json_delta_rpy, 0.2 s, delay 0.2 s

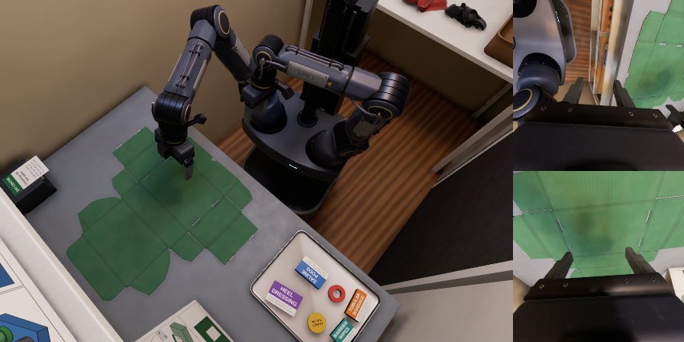R 516 -181 121, 26 -3 -97, 15 99 0, 100. L 251 -81 137, 26 -4 -97, 96 -14 26, 56. Base. Camera 710 237 947, -34 -23 -91, -56 83 0

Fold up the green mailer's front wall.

{"right": {"position": {"x": 27.5, "y": -5.1, "z": -27.1}, "rotation": {"roll": -0.1, "pitch": -0.6, "yaw": 0.0}}, "left": {"position": {"x": 0.6, "y": 0.4, "z": -0.2}}}
